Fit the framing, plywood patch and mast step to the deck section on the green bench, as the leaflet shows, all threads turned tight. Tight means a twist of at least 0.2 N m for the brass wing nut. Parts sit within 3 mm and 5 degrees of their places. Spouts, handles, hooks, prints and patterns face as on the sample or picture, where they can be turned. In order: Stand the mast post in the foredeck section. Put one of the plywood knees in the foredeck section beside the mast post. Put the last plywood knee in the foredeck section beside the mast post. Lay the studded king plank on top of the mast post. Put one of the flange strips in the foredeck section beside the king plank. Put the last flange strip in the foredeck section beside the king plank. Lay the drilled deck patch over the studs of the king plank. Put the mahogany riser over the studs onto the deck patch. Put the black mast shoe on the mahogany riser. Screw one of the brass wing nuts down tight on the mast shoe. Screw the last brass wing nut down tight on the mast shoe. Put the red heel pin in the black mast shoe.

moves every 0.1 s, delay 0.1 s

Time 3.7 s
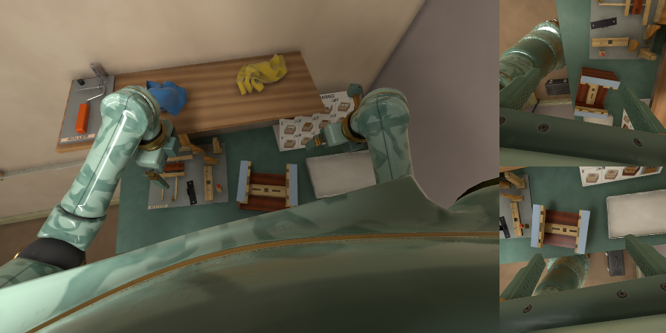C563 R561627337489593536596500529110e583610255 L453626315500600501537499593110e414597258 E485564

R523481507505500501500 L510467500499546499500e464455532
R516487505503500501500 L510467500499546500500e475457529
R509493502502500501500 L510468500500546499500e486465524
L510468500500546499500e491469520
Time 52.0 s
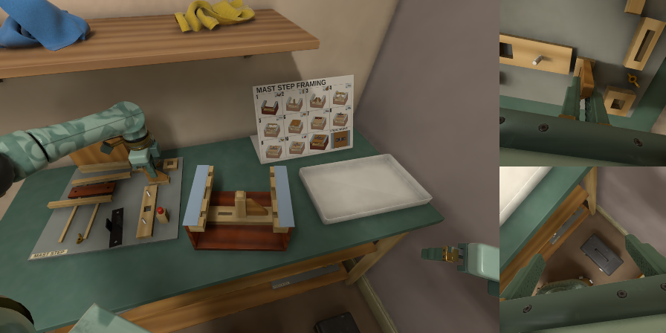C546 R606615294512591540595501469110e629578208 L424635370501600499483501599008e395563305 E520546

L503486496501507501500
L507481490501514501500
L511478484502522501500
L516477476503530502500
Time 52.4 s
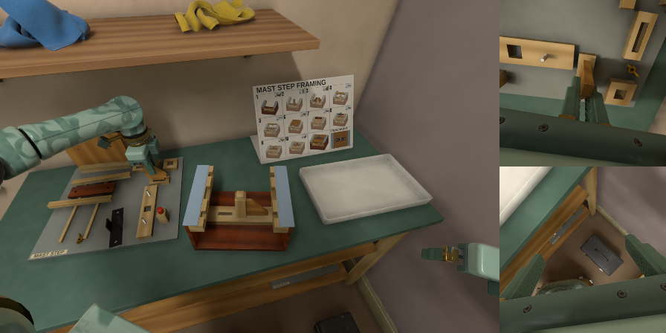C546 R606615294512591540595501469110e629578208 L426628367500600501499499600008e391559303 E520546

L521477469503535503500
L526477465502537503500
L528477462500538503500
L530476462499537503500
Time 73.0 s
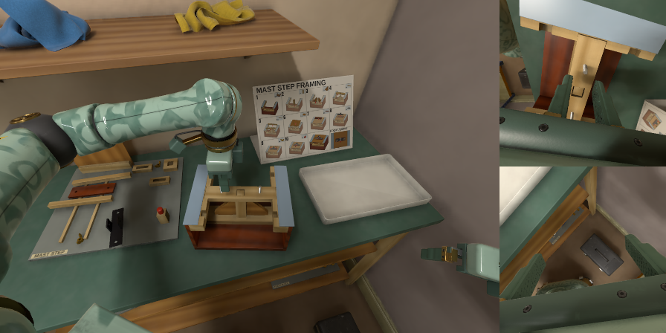C546 R606615295512591540595501469110e629578208 L482604337500600500498500600028e410557318 E520546

L447504501500498500500
L446509502
L446512503500498501500
L447513504500498501500
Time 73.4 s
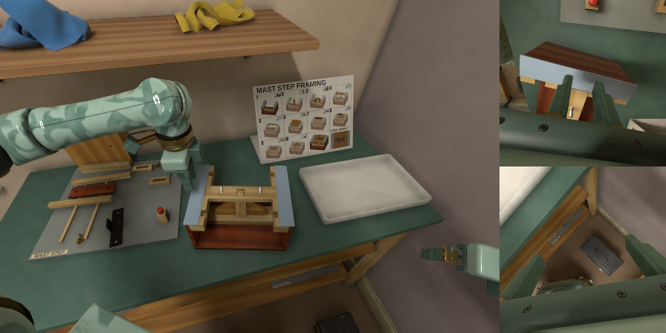C546 R606615295512591540595501469110e629578208 L459607337500600500495500600028e391555304 E520546

L447514504500498501500
L447514504
L447513505500498500500
L447513506
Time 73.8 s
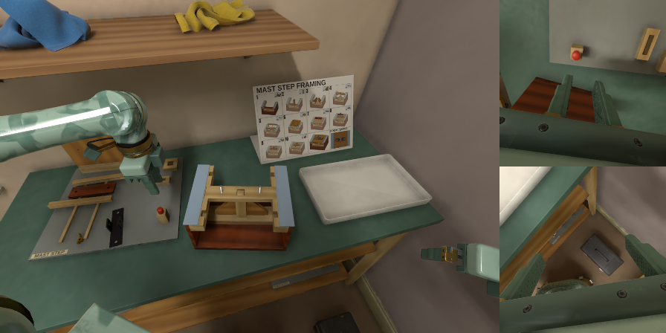C546 R606615295512591540595501469110e629578208 L437613338500600500492500600028e380549291 E520546

L447513506500498500500
L447513506
L447513506500499501500
L447513506500498501500
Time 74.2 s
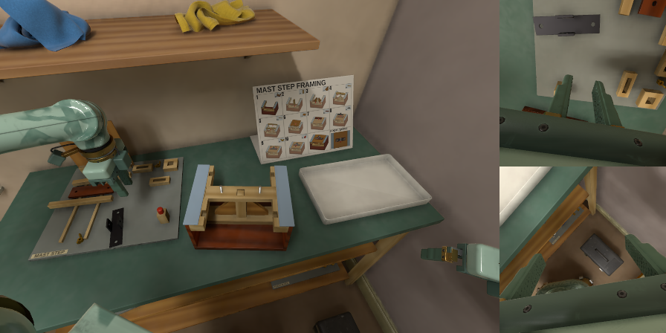C546 R606615295512591540595501469110e629578208 L414619341501600499489501599028e375543282 E520546

L447513506
L448515506501498500500
L449517506500498501500
L452518507500498501500
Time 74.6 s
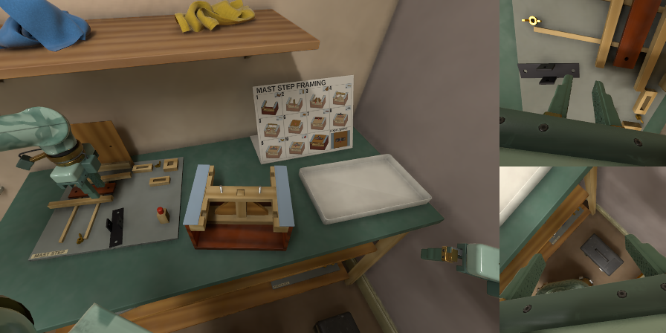C546 R606615295512591540595501469110e629578208 L391625343501600499486501599028e373541280 E520546

L459519506
L467518505501499500500
L477514503500499501500
L486510502500499501500
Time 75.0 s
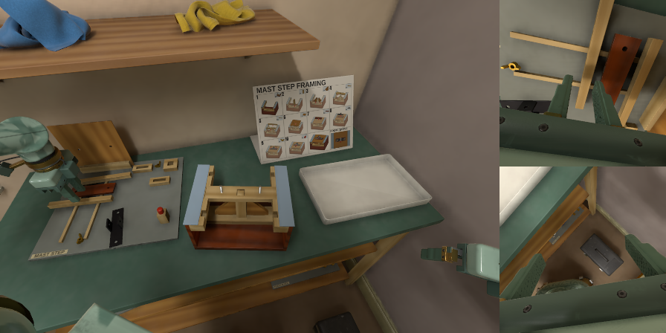C546 R606615295512591540595501469110e629578208 L374633345501600499484501599028e375545282 E520546

L494506501
L499502500
hold
hold
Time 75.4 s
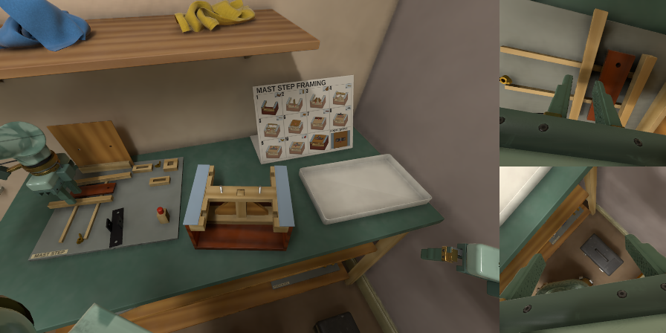C546 R606615295512591540595501469110e629578208 L372635346500600499483501599028e375545283 E520546

L501502501
L501506501
L502511501500500499500
L502513501
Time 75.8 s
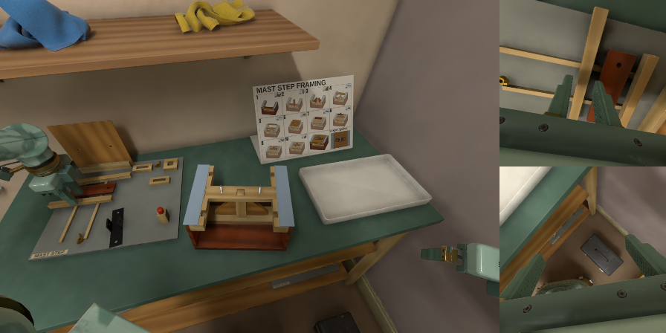C546 R606615295512591540595501469110e629578208 L372639346501600499483501599028e375547284 E520546

L501511501
L500507500
hold
L500501499
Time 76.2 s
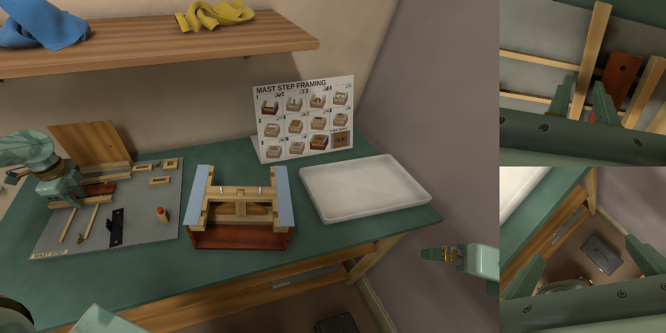C546 R606615295512591540595501469110e629578208 L372642346501600499483501599028e376549285 E520546

L500500500500499500472
hold
L500499500500500500500
hold
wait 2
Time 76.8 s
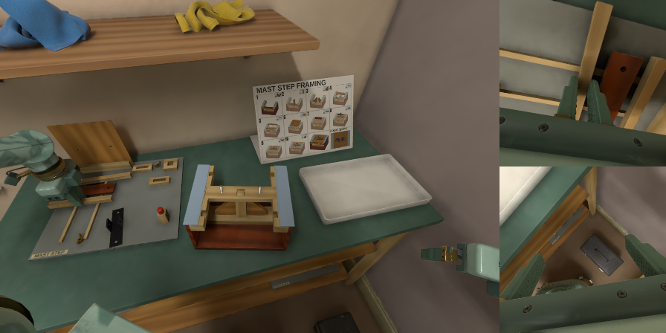C546 R606615295512591540595501469110e629578208 L372642346501600499483501599014e376549285 E520546

L501497500
L503493499
L508487497
L514482495500501500500
L524477493
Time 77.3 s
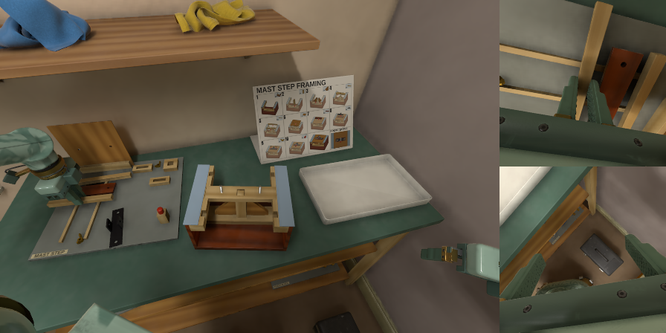C546 R606615295512591540595501469110e629578208 L376637345501600499483501599014e375546283 E520546

L532473491501502500500
L540473489
L544475487500502499500
L547478487
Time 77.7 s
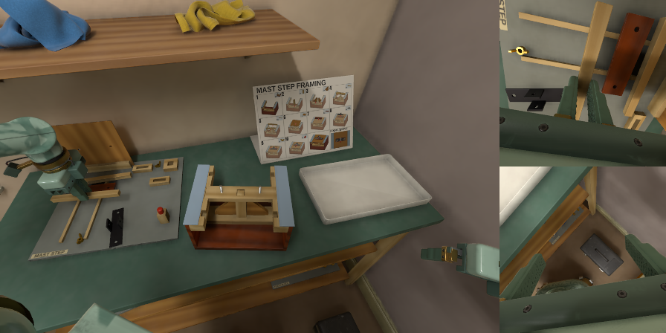C546 R606615295512591540595501469110e629578208 L390627342500600501485499599014e373539278 E520546

L548479487500501499500
L549480487500502499500
L549481487500502499500
L550481489
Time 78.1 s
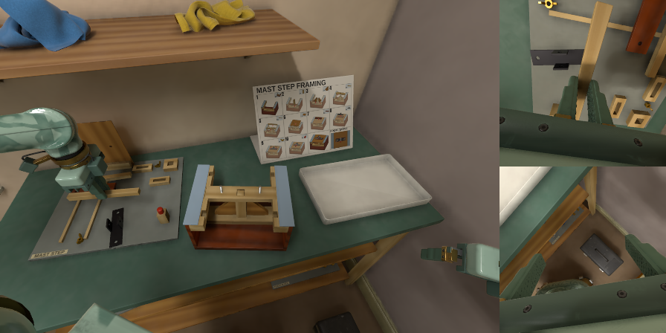C546 R606615295512591540595501469110e629578208 L410618337500600501488499599014e373539279 E520546

L550481491500502499500
L550480493
L550480495501502499500
L550481498e520521530
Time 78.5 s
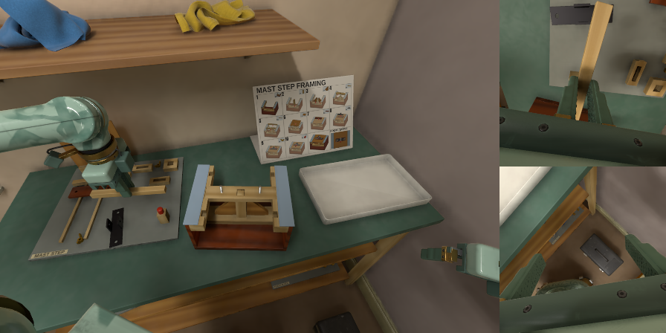C546 R606615295512591540595501469110e629578208 L431609333501600502491498600014e377546287 E520546

L550482500500501500500e526520535
L551484502500502500500e532519538
L552487505
L551490508500502500500
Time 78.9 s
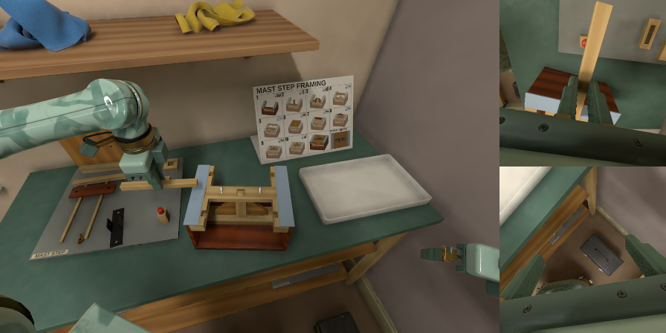C546 R606616295512591540595501469110e629579208 L453602334500600503494497600014e390555303 E520546

L551494510
L550498513501502500500
L549502516501502500500
L547507520500502500500
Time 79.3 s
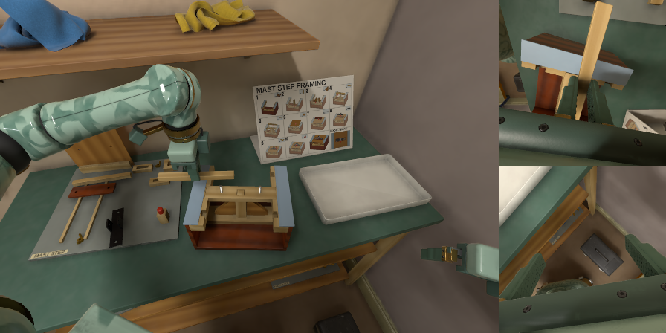C546 R606616295512591540595501469110e629578208 L477600341499600503497497600014e410558317 E520546

L543512522499502500500
L535515521
L527514519499501500500
L517512514498501499500
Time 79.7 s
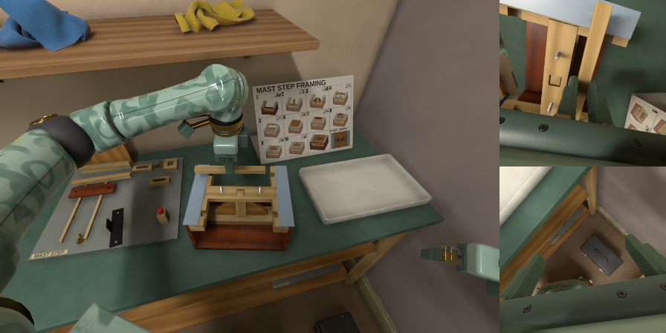C546 R606616295512591540595501469110e628578208 L492605349499600501499499600014e427562323 E520546

L509509510
L503505505
L500502501
L499500500500500500500
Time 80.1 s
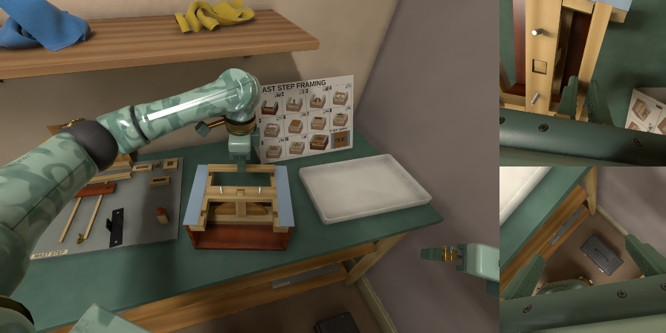C546 R606616295512591540595501469110e629578208 L496608353500600500500500600014e431564323 E520546

hold
L499500500
L499504499500500502500
L499507499500501504500
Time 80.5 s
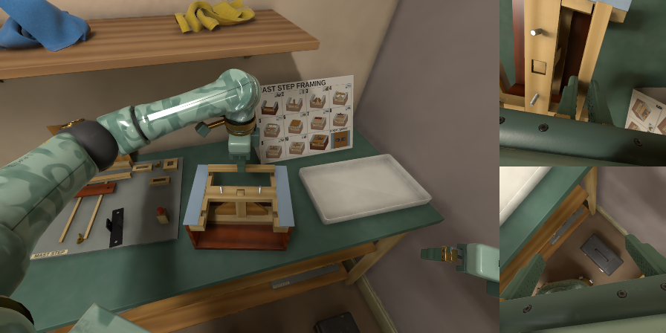C546 R606616295512591540595501469110e629578208 L496609353499600499500501600014e431564323 E520546

L500507500
L500506500
L500504499
L501502499
